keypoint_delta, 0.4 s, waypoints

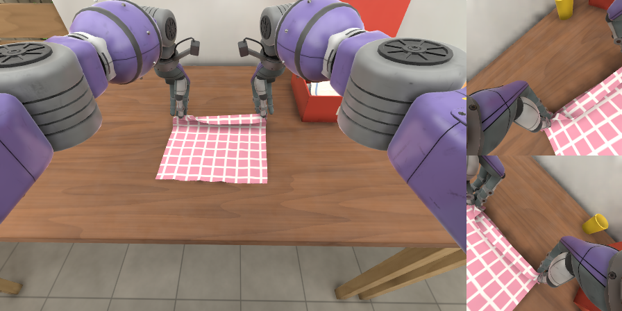R 79 377 491, 9 91 -41, -19 42 89, 0, tips 14 39 125, 21 52 126, 4 50 126, -13 47 122. L -143 382 496, -3 90 -44, -6 -44 -90, 0, tips 14 -38 125, 20 -50 126, 3 -48 125, -12 -47 122. Base. Head 0 49. Camera 426, 0 75 66, 100 0 0

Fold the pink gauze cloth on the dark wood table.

R500501499500502506500502506t502515495i499491497m501496498r500500500 L498500498500505508500503508t502484494i500510496m501503498r500500500 B500500500
